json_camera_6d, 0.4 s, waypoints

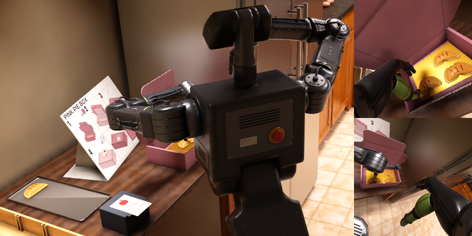R 218 -148 1804, 9 91 41, -29 -37 88, 96, tips 15 -12 123, 21 106 124, 4 106 125, -13 107 122, -28 104 102. L 5 76 1985, 21 92 34, 83 2 -56, 49, tips 15 -15 124, 24 -79 125, 6 -79 125, -10 -40 66, -22 -39 59. Base. Camera 992, -9 -91 -41
{"right": {"position": [0.218, -0.148, 1.804], "rotation": [-0.953, 0.196, -0.232, -0.291, -0.373, 0.881], "gripper": 0.096, "thumb": [0.015, -0.012, 0.123], "index": [0.021, 0.106, 0.124], "middle": [0.004, 0.106, 0.125], "ring": [-0.013, 0.107, 0.122], "little": [-0.028, 0.104, 0.102]}, "left": {"position": [0.005, 0.076, 1.985], "rotation": [0.519, -0.395, 0.758, 0.830, 0.019, -0.558], "gripper": 0.049, "thumb": [0.015, -0.015, 0.124], "index": [0.024, -0.079, 0.125], "middle": [0.006, -0.079, 0.125], "ring": [-0.010, -0.040, 0.066], "little": [-0.022, -0.039, 0.059]}, "base": [0.000, 0.000, 0.000]}

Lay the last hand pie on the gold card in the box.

{"right": {"position": [0.216, -0.148, 1.804], "rotation": [-0.952, 0.199, -0.231, -0.291, -0.373, 0.881], "gripper": 0.096, "thumb": [0.015, -0.012, 0.123], "index": [0.021, 0.106, 0.124], "middle": [0.004, 0.106, 0.125], "ring": [-0.013, 0.107, 0.122], "little": [-0.028, 0.104, 0.102]}, "left": {"position": [-0.084, 0.088, 1.883], "rotation": [0.593, -0.409, 0.693, 0.760, 0.002, -0.649], "gripper": 0.049, "thumb": [0.015, -0.015, 0.124], "index": [0.024, -0.078, 0.125], "middle": [0.006, -0.078, 0.125], "ring": [-0.010, -0.040, 0.065], "little": [-0.022, -0.039, 0.059]}, "base": [0.000, 0.000, 0.000]}
